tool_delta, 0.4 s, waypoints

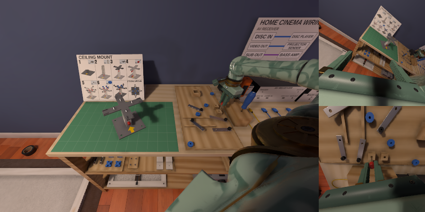R 356 431 500, 2 100 1, -26 -1 96, 14. L -420 215 -150, 1 48 87, 93 -32 17, 110. Base. Head -40 43. Camera 532, 0 68 74, 100 0 0

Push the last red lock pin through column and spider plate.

R500500489500500500486 L500500500 B500500500
